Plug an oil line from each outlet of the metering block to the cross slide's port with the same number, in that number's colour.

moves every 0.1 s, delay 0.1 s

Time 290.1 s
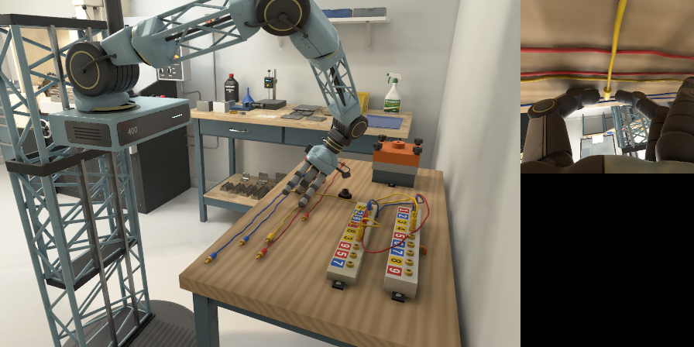C521 R533616518447585502471485405023t500477656i530624658m500523660r470625656e512478456

R500504498
Rt500497504
Rt500498503m500498500
Rt500502503m500495500
Rt500503502m500495500
Rm500495500
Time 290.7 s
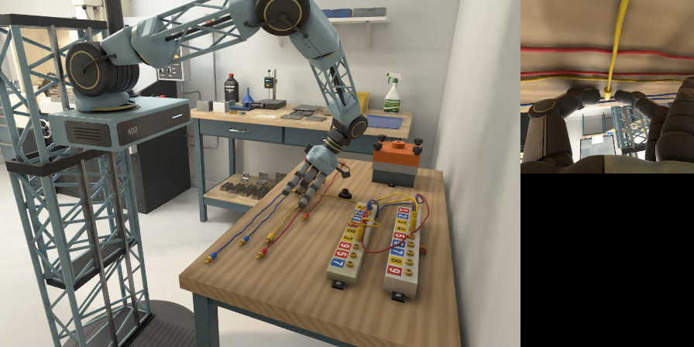C521 R534616518447585503471485405019t500478656i530624658m500520660r470625656e512478456

Rt500502502m500495500
Rt500502502m500495500
Rm500495500
Rt500502502m500495500
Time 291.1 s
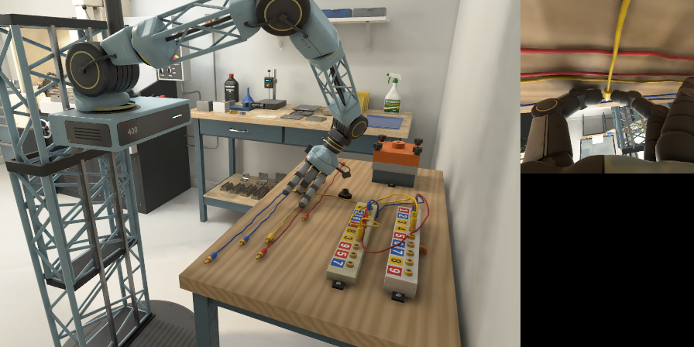C521 R534616518447585503471485405010t500481656i530624658m500514660r470625656e512478456

Rt500502502m500495500
Rt500498501m500499499
Rt500504498i500499501m500489493r500496504
Rt500511494i500495504m500480486r500494506
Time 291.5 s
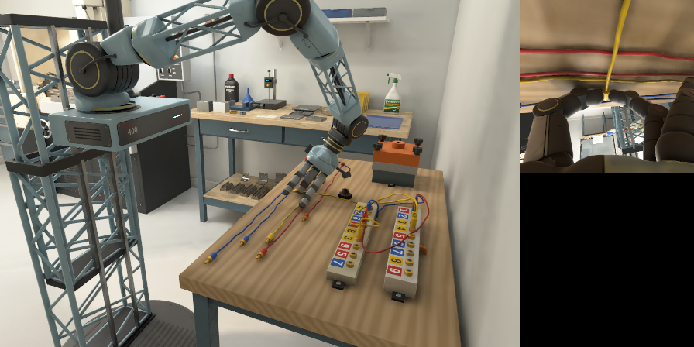C521 R534616518447585503471485405007t500482656i530624658m500512661r470625657e512478456

Rt500516491i500492507m500474481r500493506
Ri500491507r500492506
Rt500516492i500492506m500473481r500490507
Ri500492506r500494504
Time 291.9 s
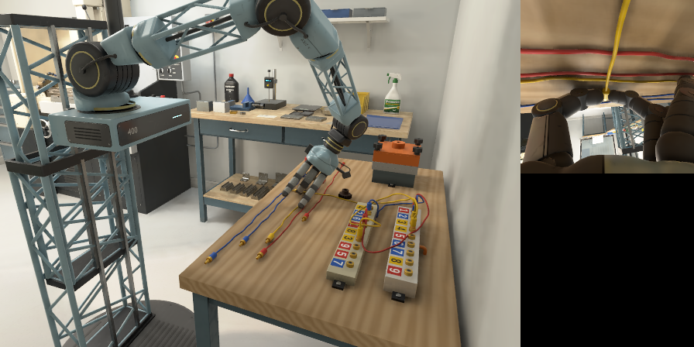C521 R534616518447585503471485405006t500482656i530616664m500511660r470613667e512478456

Ri500492505r500498501
R499503498t500517491i500492505m500472480r500502499
R499501498
R499497498i500492505r500504497
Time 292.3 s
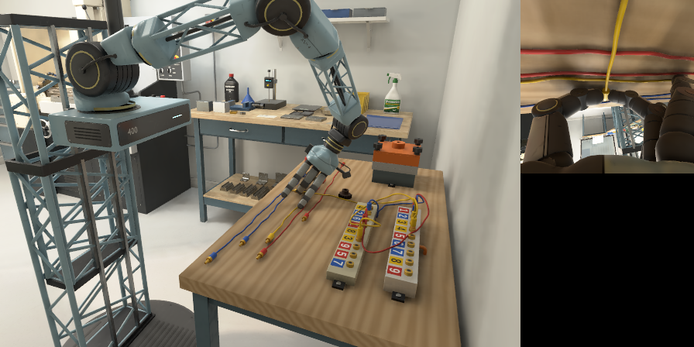C521 R534616518447585502471484406006t500482656i530611668m500511660r470605672e512478456

R499493499t500518490i500492505m500471479
R499489500i500492505r500501499
R500485500t500515492i500493504m500475483r500502498
R500483500t500512494i500493504m500480487r500502499e495494491
